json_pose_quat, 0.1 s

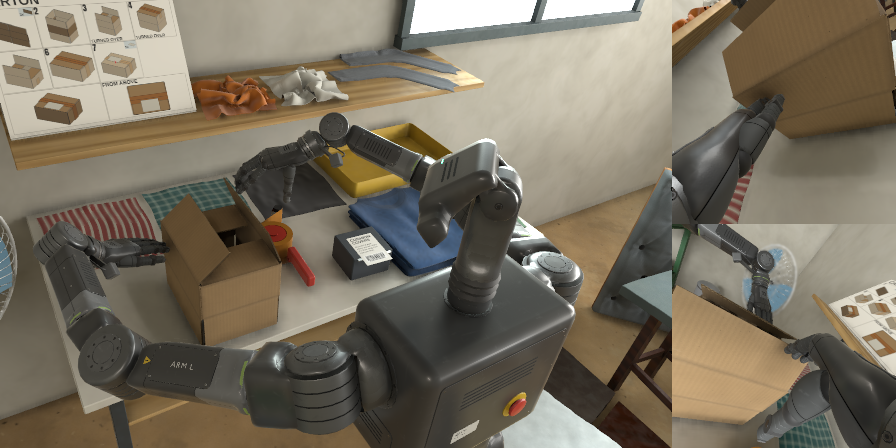R 625 17 1059, 9 33 -94, 24 91 34, 96, tips 15 -12 123, 21 106 124, 4 106 125, -12 107 122, -28 104 102. L 606 337 922, 6 -13 -99, -46 88 -14, 30, tips 55 -104 74, 27 -144 97, 4 -154 102, -18 -145 98, -40 -123 85. Base. Camera -358 508 1805, 65 -47 -60, -52 -85 10
{"right": {"position": [0.625, 0.017, 1.059], "rotation": [0.022, 0.128, 0.977, 0.170], "gripper": 0.096, "thumb": [0.015, -0.012, 0.123], "index": [0.021, 0.106, 0.124], "middle": [0.004, 0.106, 0.125], "ring": [-0.012, 0.107, 0.122], "little": [-0.028, 0.104, 0.102]}, "left": {"position": [0.606, 0.337, 0.922], "rotation": [0.014, -0.237, 0.969, -0.071], "gripper": 0.030, "thumb": [0.055, -0.104, 0.074], "index": [0.027, -0.144, 0.097], "middle": [0.004, -0.154, 0.102], "ring": [-0.018, -0.145, 0.098], "little": [-0.040, -0.123, 0.085]}, "base": [0.000, 0.000, 0.000]}

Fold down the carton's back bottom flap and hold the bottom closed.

{"right": {"position": [0.632, 0.024, 1.056], "rotation": [0.020, 0.111, 0.979, 0.172], "ring": [-0.012, 0.107, 0.121], "little": [-0.029, 0.105, 0.102]}, "left": {"position": [0.605, 0.337, 0.922], "thumb": [0.056, -0.104, 0.074], "index": [0.027, -0.144, 0.096], "middle": [0.004, -0.153, 0.102], "ring": [-0.017, -0.144, 0.098]}}
